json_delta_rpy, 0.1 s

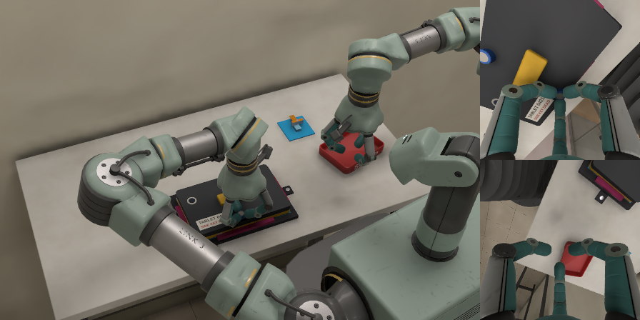R 366 -152 122, 0 0 -100, 99 -16 0, 30, tips 0 -23 133, 20 11 132, -20 11 132. L 402 100 39, 0 0 -100, -60 -80 0, 12, tips 0 14 132, 12 -7 132, -12 -7 132. Base. Camera -311 568 1081, 58 -38 -72, -53 -85 1

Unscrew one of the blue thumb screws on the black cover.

{"left": {"rotation": {"roll": 0.1, "pitch": 0.4, "yaw": 11.9}, "grip": 0.00}}
